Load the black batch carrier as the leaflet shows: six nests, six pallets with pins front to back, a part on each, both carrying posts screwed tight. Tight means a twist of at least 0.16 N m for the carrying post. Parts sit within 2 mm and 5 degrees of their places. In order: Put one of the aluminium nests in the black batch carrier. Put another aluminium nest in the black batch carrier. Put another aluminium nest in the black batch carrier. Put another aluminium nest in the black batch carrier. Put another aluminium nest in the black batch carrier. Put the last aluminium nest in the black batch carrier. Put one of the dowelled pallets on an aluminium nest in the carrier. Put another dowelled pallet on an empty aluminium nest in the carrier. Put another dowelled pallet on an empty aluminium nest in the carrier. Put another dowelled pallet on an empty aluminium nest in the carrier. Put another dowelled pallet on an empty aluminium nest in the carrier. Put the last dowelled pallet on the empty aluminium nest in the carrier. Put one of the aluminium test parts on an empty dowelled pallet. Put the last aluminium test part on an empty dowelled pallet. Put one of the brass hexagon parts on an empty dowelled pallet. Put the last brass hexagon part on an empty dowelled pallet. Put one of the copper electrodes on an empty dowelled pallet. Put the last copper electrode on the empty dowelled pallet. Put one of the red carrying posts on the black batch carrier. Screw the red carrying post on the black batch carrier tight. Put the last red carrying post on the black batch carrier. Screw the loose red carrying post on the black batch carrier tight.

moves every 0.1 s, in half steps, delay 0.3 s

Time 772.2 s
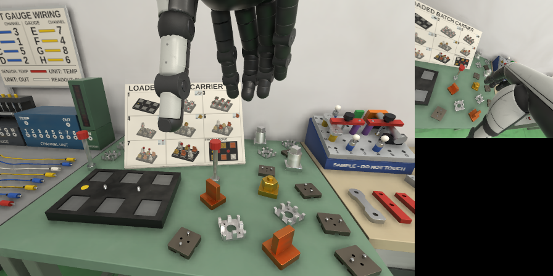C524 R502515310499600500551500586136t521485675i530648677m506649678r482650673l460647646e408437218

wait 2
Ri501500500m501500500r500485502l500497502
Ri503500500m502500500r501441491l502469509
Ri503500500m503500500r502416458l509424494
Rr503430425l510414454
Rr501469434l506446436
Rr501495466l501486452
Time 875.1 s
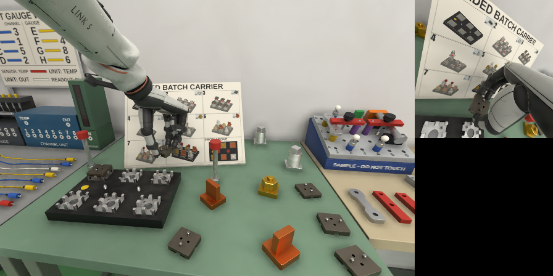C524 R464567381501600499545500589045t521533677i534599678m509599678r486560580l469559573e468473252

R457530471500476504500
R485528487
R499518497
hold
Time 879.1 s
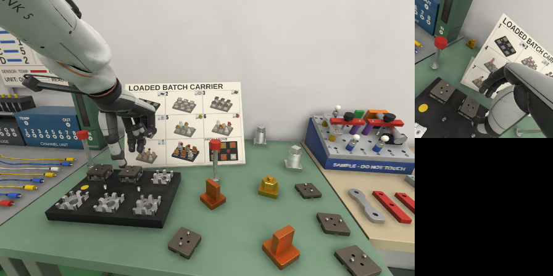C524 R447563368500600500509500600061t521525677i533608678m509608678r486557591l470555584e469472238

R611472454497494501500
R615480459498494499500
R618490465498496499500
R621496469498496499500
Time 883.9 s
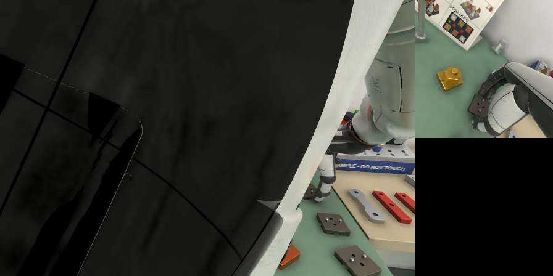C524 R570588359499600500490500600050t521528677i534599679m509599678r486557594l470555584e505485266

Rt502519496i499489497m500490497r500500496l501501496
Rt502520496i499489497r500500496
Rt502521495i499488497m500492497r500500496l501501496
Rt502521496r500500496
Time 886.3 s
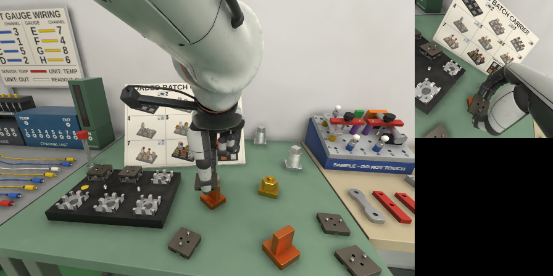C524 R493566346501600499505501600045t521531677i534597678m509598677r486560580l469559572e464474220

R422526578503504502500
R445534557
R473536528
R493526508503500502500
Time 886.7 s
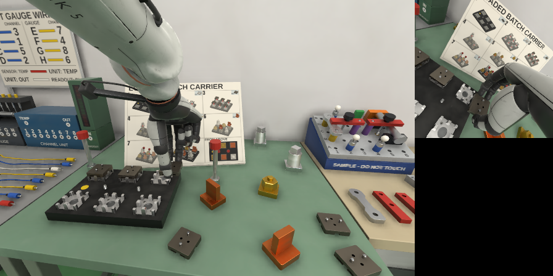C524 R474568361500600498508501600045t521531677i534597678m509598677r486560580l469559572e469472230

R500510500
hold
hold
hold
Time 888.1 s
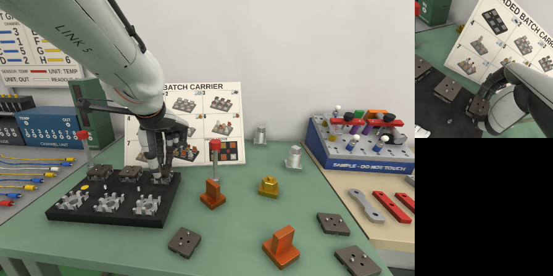C524 R467576368500600500509500600045t521531677i534597678m509598677r486560580l469559572e470472239

R499506497
R501508498
hold
hold
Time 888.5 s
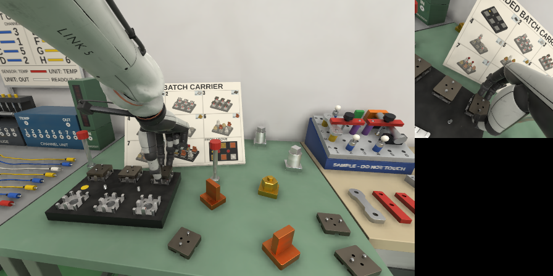C524 R467577368500600500510500599045t521531677i534597678m509597677r486561579l469559572e470472240

R501500498
hold
R501502498t502516497i498491498m499494499
R500500500t501505499i499497499m500498499
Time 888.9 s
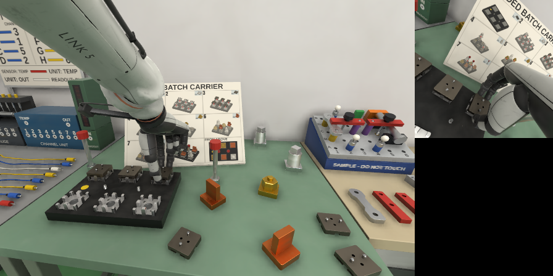C524 R467578368500600500510500599045t521531677i534597678m509598677r486561579l469559572e470472241

R501498498t500499500i500501500m500501500
R501496498t500499500i501501500
Rt500498500i500502500m500502500
Rt500498500i500502500m500502500
Rt500495500i500507500m500506500r500499502l500499502
Ri500508500m500507500
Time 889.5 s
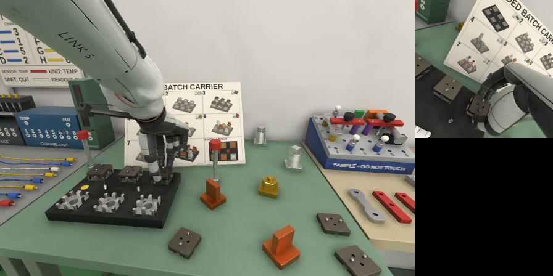C524 R467578368500600500510500599050t521528677i534599678m509599677r486561579l469559572e470472240

Rt500498500r500497509l501497507
R501496498r500498506l501498504
R501482498t500501500r500496506l501498508
R503464499r500498505
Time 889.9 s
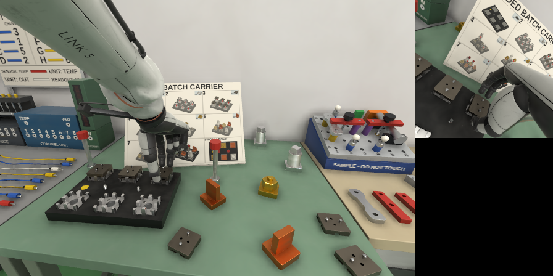C524 R467578368500600500510500599062t521524677i534607678m509607677r486559583l469558575e470472240

R510438494500504500500l501499505
R524416486500508500500
R549408470500516500500r500501502
R573418456498524499500l500500501
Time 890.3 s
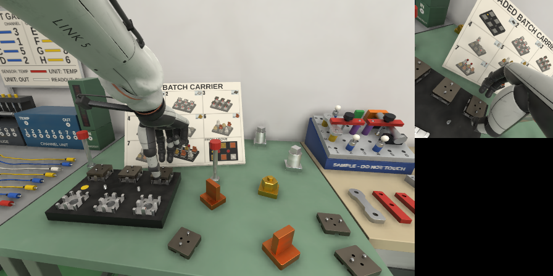C524 R468573368500600500511500599061t521525677i534608678m509607677r486556590l470556583e470472239

R588440446497530501500r500501502
R598456440497534501500
R604472437498536499500
R604484437497536496500
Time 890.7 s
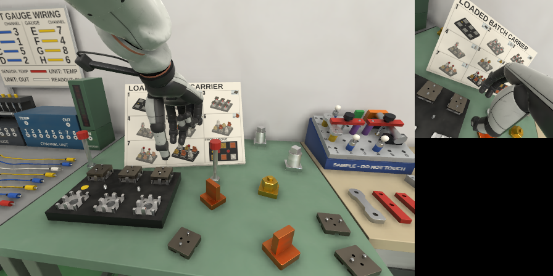C524 R479555361500600501525499597061t521525677i534608678m509607677r486557593l470555584e469472228

R607492436497538496500
R607496436497538498500
R604498437497536498500
R607500436497536496500
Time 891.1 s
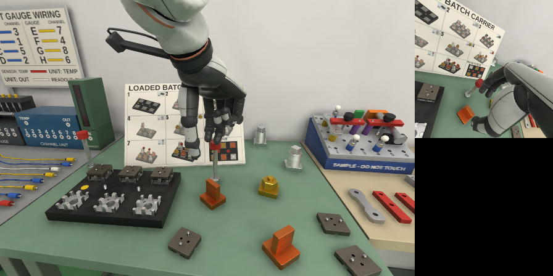C524 R502549348499600501550500587061t521525677i534608678m509607677r486557593l470555585e465474217

R605502435497538496500
R605506435497538496500
R604512437496536495500
R603520439495536497500
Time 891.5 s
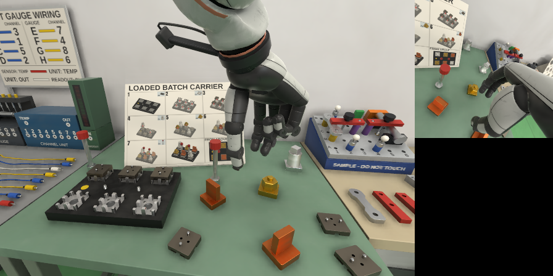C524 R524549334498600502572500570061t521525677i534608678m509607677r486557594l470555585e459475215

R602532440497536498500
R599546441497536496500
R588564446497532496500
R575580453497526496500
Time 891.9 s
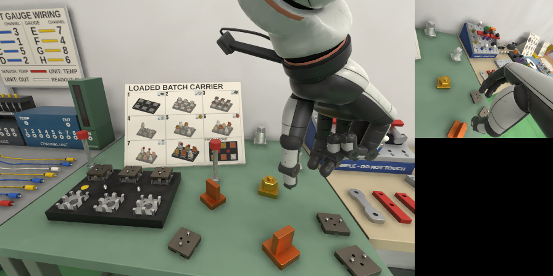C524 R547552321498600501588501548061t521525677i534608678m509607677r486557594l470555585e456475220

R556592465497520496500
R533592477497512496500
R516572488498506495500
R505546496
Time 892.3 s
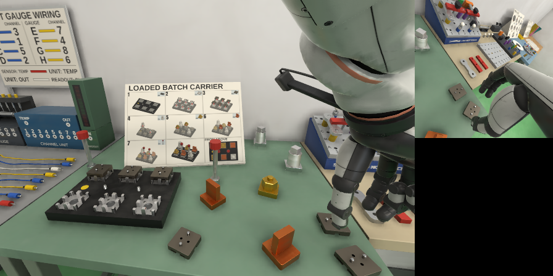C524 R566569310498600501596502526061t521525677i534608678m509607677r486557594l470555585e463472231

R501522498
hold
hold
hold
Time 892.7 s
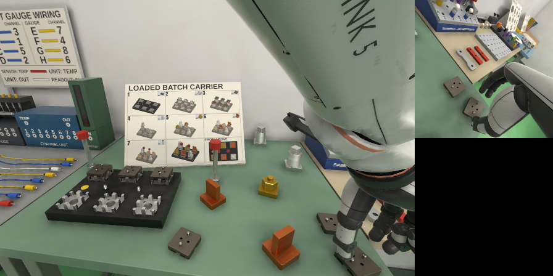C524 R568580308499600500597501524061t521525677i534608678m509607677r486557594l470555585e466472234

R498500499
hold
R497500501
R497500501
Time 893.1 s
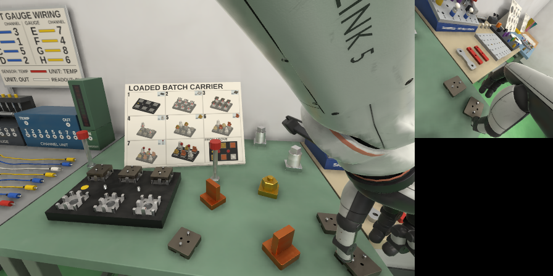C524 R568580308500600500597500524061t521525677i534608678m509607677r486557594l470555585e466472234

hold
hold
R498516499
R500534500
R500542500501502503500
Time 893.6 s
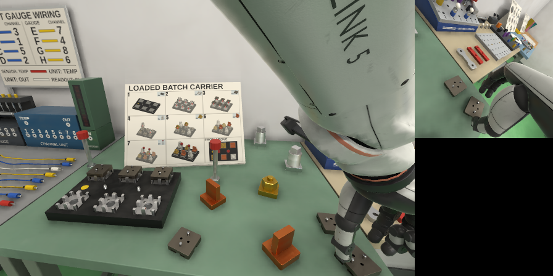C524 R568580308500600500597500524061t521525677i534608678m509607677r486557594l470555585e466472234

R500536500
R499520502
R498508499
hold
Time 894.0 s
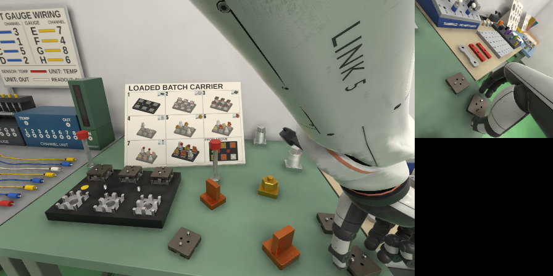C524 R568587308499600500597501523061t521525677i534608678m509607677r486557594l470555585e469472237

Rm500501501
Rt501503500i500498500m500498501
Rt501505500i500495500m500496500
Rm500495500
Rt500505500i500495500m500495500
R498508499t500505500i500495500m500496500
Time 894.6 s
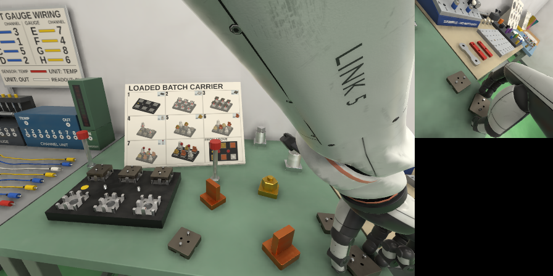C524 R568588309499600501597501523060t521525677i534607678m509607678r486557594l470555585e470472237

Rt500505500m500496500
Rt501506500i500495500m499500500
Rt501506500i500495500m500501500
Rt501506500i500495500
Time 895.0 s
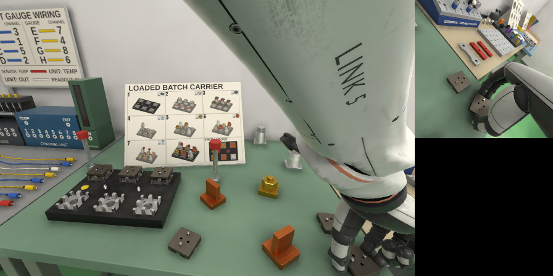C524 R568588309499600501597501523053t521527677i534601678m509601678r486557594l470555585e470472237

Rt501505499i499498500m500499500
Rt501512498i499495499m500495499r500501497l501501497
Rt502519496i499492498m500491498r500500496l501501496
Rt502521496i499490498m500492498r500500496
Rt502521496i499489498m500491498r499500496l501501496
Rr499500496
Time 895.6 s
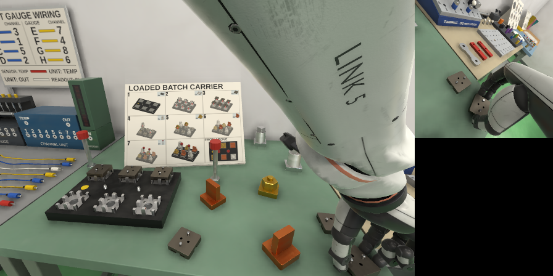C524 R568588309499600501597501523047t521530677i534599678m509599678r486557592l470556583e470472237

R499506497r500501496l501501497
R497490498i498489497r500501496l500501497
R495468502
R483436514r500501496l500501497
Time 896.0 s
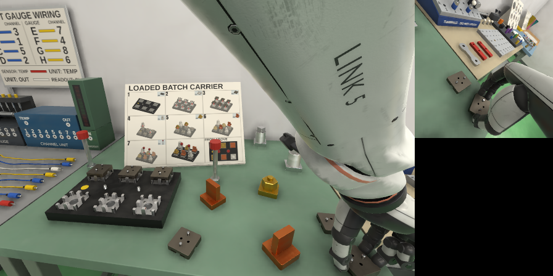C524 R568588309499600501597501523046t521531677i534598678m509598678r486557587l470557579e470472237

R466418527500498500500
R440426546500496500500m499492497r500501497l500501497
R418444560499494502500r499502498
R403460567499492502500
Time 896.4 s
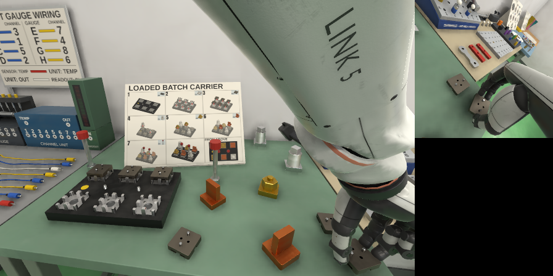C524 R565579310499600500597500523045t521531677i534598678m509598678r486558582l469558575e465472232

R397472566499490502500
R394482562501488503500
R391488560501486503500
R389494555500484504500
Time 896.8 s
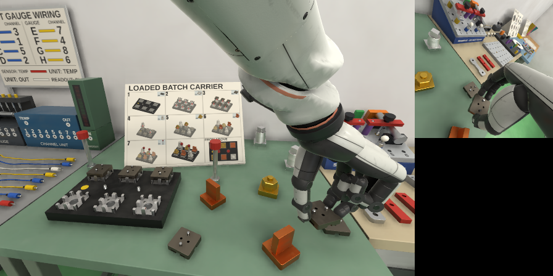C524 R547568323501600500596499527045t521531677i533598678m509598678r486560580l469559573e463473226

R388496552500480504500
R385498546500478504500
R383498542500476504500
R381498536502474505500
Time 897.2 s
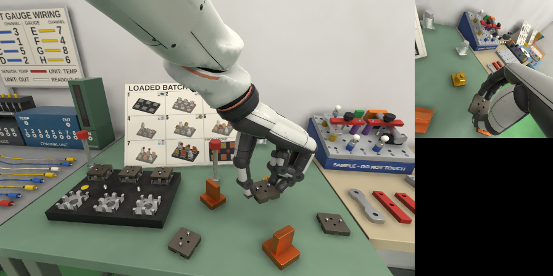C524 R527566334501600499593499535045t521531677i533598678m509598678r486560580l469559573e465473224

R378498533502472505500
R381498525500470504500
R381500520500468504500
R379500515500466504500
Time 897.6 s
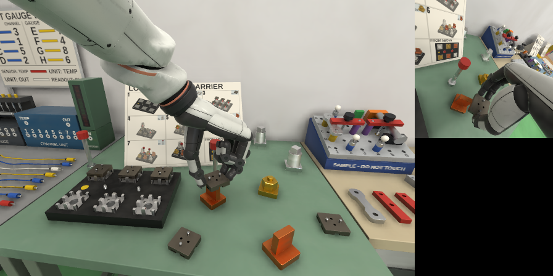C524 R498566344501600500585499553045t521531677i533598678m509598678r486560580l469559573e470473223

R379498512500464504500t501521496i499490498r500501499
R379498508500464504500
R382500502500462504500
R380502497500460504500
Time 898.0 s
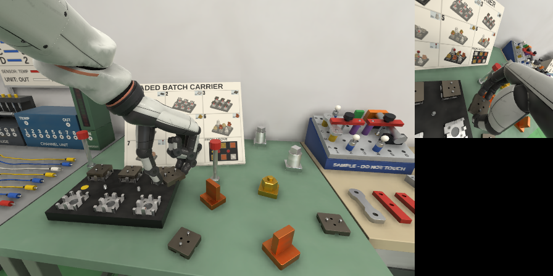C524 R472566348502600499570499572045t521531677i533598678m509598678r486560580l469559573e473473225

R380504493500458504500
R381506488500456504500
R384510486500458504500
R397518483499460506500
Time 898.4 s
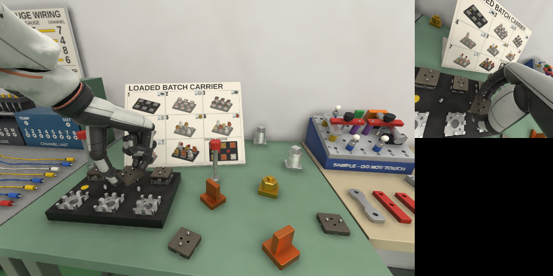C524 R446567349502600499547500588045t521532677i534598678m509599678r486561579l469559572e474473227

R413526483499466506500
R447530489500478504500
R478528494
R495516497
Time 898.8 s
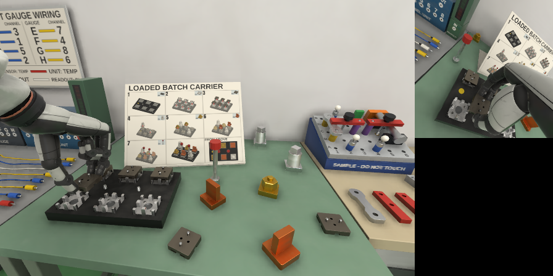C524 R424570346502600499521501598045t521532677i534598678m509599678r486561579l469559572e474472230

hold
R503496499501498503500
hold
hold
